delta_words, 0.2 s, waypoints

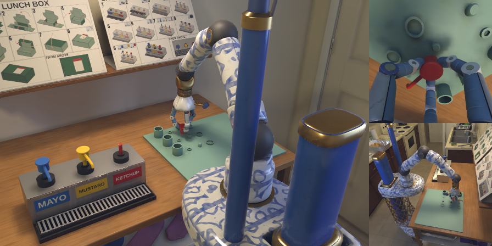R 8 739 1333, -1 100 0, -72 -1 -69, 26, tips 0 -20 145, 19 11 145, -17 10 146. Base. Camera 790, 1 47 88, 100 -2 0

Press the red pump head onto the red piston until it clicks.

R left 30 up 40 near 50 cw 21 close 14t500519490i475487485m526484483 B500500500
